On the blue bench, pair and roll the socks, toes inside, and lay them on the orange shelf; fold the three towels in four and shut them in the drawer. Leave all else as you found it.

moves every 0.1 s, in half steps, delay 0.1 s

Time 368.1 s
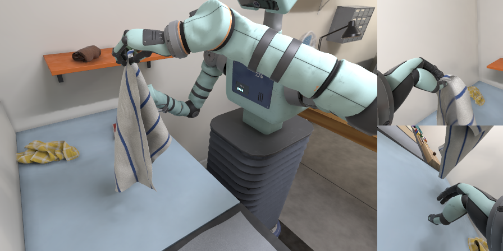C532 R458636428495597475482474405040t513513604i518566605m503566605e508637504 L469537370448568552585535538000t513465603i518453605m504453604e577540329

L506506499525494495500
L506506499524496497500
L506504499524496497500
L507504497525494495500
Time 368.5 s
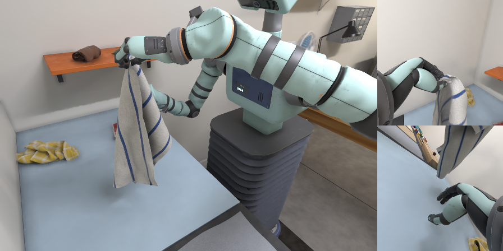C532 R458636428495597475482474405040t513513604i518566605m503566605e508637504 L470538370448557564584523548000t513465603i518453605m504453604e578542328

L507506497525494495500
L506506499525496495500
L506506499525496495500
L506506499522494496500
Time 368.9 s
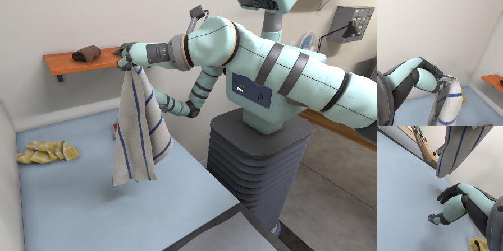C532 R458636428495597475482474405040t513513604i518566605m503566605e508637504 L471538370448547571583511554000t513465603i518453605m504453604e580544327

L503504499514496497500
hold
hold
hold
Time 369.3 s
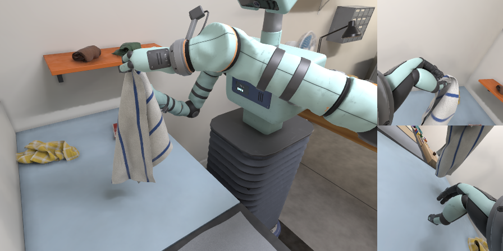C532 R458636428495597475482474405040t513513604i518566605m503566605e508637504 L471539369447542574582505557000t513465603i518453605m504453604e581544327

hold
hold
hold
hold
